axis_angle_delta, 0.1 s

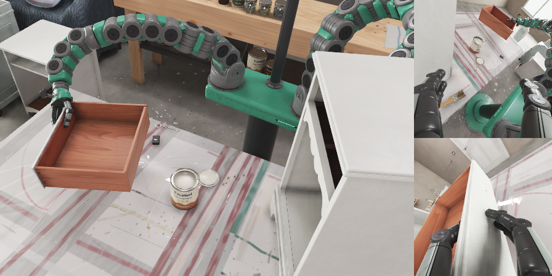R 779 -544 234, 68 61 -40, 26 -71 -65, 19, tips 0 -16 145, 12 12 145, -12 27 148. L 361 300 425, 41 -67 -62, -61 -71 36, 126, tips 0 75 145, 12 -74 147, -12 -74 147. Camera 1420 361 1192, -64 -31 -71, -48 88 5

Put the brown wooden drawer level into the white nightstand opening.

right position: 0.1 3.6 4.7; rotation: 1.00 0.01 -0.03 3.0; gripper: 0.4; thumb: 0.0 2.6 -1.5; index: 0.0 -1.1 -0.4; middle: 0.0 -3.5 -1.3
left position: 0.0 0.0 0.0; rotation: -0.47 -0.77 0.43 0.1
